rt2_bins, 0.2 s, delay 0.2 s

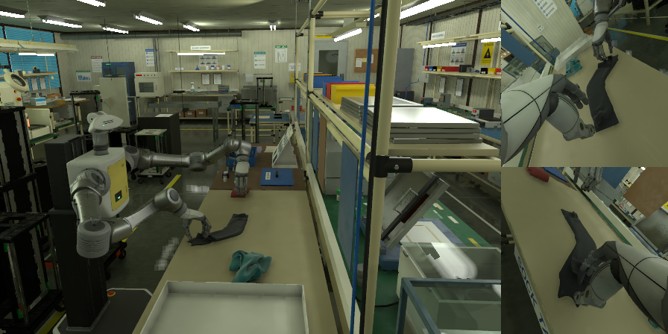R 530 -206 836, 5 4 -100, 85 52 6, 44, tips 14 21 134, 25 81 136, 6 81 135, -11 81 131. L 698 107 931, 1 -8 -100, -4 100 -8, 44, tips 14 -21 134, 25 -81 136, 7 -81 135, -11 -81 132. Base. Camera 840 -1691 1560, -5 96 -27, 100 4 -1

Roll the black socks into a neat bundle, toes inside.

0 128 128 128 128 128 128 142 128 128 128 128 126 129 128 132 128 128 132 128 128 128 128 128 128 128 147 128 128 128 128 128 128 128 128 128 128 128 128 128 128 128
